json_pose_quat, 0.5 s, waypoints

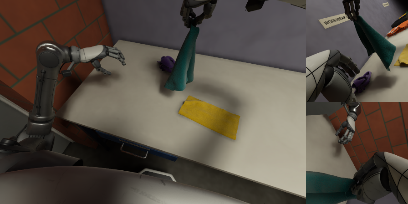R 614 -24 1232, 50 -1 -87, 4 100 0, 0, tips 19 49 131, 24 65 136, 6 62 135, -12 56 132. L 545 281 1042, 29 -41 -86, -51 70 -50, 68, tips 12 -9 134, 25 -93 135, 7 -93 135, -12 -94 131. Base. Head 12 55. Camera 126 16 1437, 56 12 -82, 21 -98 0
{"right": {"position": [0.614, -0.024, 1.232], "rotation": [0.257, 0.019, 0.966, -0.003], "gripper": 0.000, "thumb": [0.019, 0.049, 0.131], "index": [0.024, 0.065, 0.136], "middle": [0.006, 0.062, 0.135], "ring": [-0.012, 0.056, 0.132]}, "left": {"position": [0.545, 0.281, 1.042], "rotation": [0.079, -0.302, 0.917, -0.248], "gripper": 0.068, "thumb": [0.012, -0.009, 0.134], "index": [0.025, -0.093, 0.135], "middle": [0.007, -0.093, 0.135], "ring": [-0.012, -0.094, 0.131]}, "base": [0.000, 0.000, 0.000], "head": [0.208, 0.961]}

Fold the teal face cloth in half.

{"right": {"position": [0.614, -0.024, 1.233], "thumb": [0.020, 0.072, 0.119], "index": [0.022, 0.043, 0.127], "middle": [0.006, 0.052, 0.130]}, "left": {"gripper": 0.069}, "head": [0.206, 0.961]}
